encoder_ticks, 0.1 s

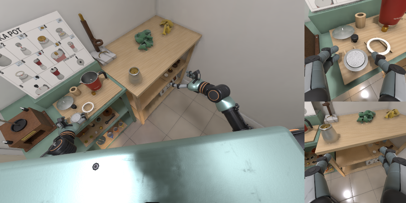R joints -14 33 123 47 -42 74, 519 -231 912, 78 43 -45, 48 -88 0, 118, tips 0 -68 145, 12 67 147, -12 67 147. L joints -47 46 128 -34 -45 166, 386 415 831, 81 30 -50, 27 -95 -13, 80, tips 0 49 145, 12 -48 147, -12 -48 147. Torso joints 687. Base. Camera 115 -8 1430, 47 -6 -88, -13 -99 0
1886,2420,3448,2587,1568,2889,118,0,-68,145,12,67,147,-12,67,147,1508,2572,3507,1666,1531,3934,80,0,49,145,12,-48,147,-12,-48,147,687,0,0,2048

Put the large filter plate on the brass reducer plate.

1886,2421,3448,2588,1569,2889,118,0,-68,146,12,67,147,-12,67,147,1521,2547,3493,1667,1548,3912,79,0,49,145,12,-48,147,-12,-48,147,687,0,0,2048
